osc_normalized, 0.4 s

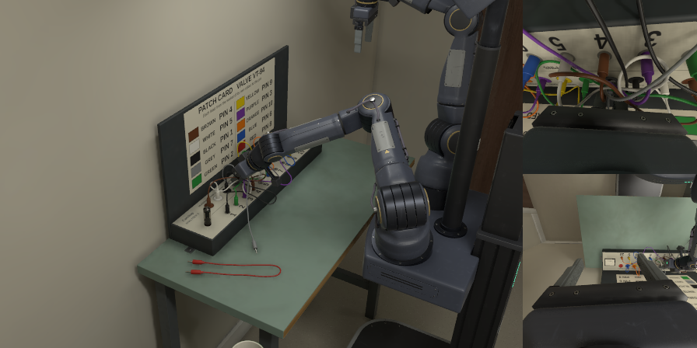R 394 -309 462, -1 0 -100, -10 100 0, 100. L 635 63 83, 64 -12 -76, 18 98 0, 10. Base. Camera -249 1397 1110, 43 -73 -53, -86 -51 0

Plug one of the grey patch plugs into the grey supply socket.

[-0.004, 0.001, 0.002, 0.000, 0.000, 0.000, -0.82, -0.004, 0.004, 0.012, 0.000, 0.004, 0.000, 0.56, 0.000, 0.000, 0.000]
